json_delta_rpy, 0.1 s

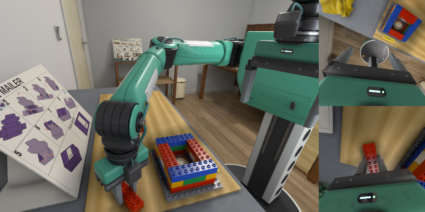R 725 -3 26, 0 -1 -100, -97 -25 0, 30. L 454 135 259, 0 0 -100, 0 -100 0, 110. Base. Camera 799 264 389, -47 -77 -42, -86 51 3

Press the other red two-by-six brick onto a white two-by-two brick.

{"right": {"position": {"x": -0.4, "y": -1.8, "z": 8.8}, "grip": 0.00}, "left": {"position": {"x": 0.3, "y": 0.1, "z": -0.2}}}
